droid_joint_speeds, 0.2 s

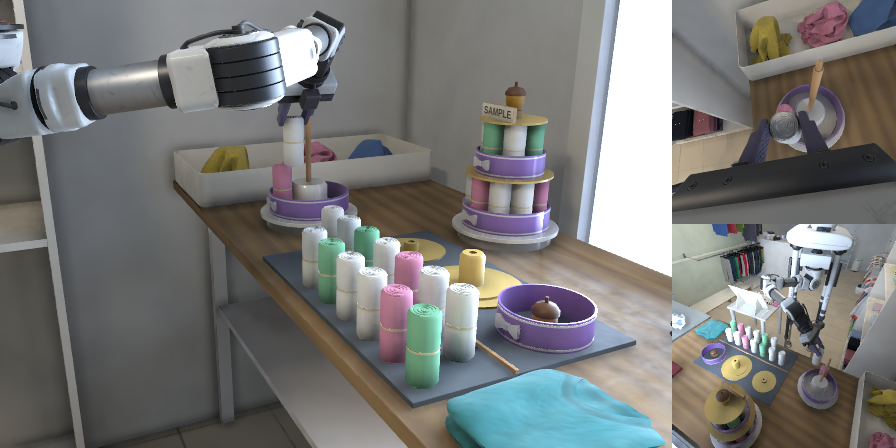R joints 51 98 -86 91 -57 60 -39, 826 97 244, 18 64 -75, 96 -27 -1, 40. Torso joints 647. Base. Camera 33 -964 449, 62 72 -31, 76 -65 0

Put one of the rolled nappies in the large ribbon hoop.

[-0.20, -0.06, 0.01, -0.25, 0.05, 0.14, -0.23, 0.73, 0.000, 0.000, 0.000, 0.00]
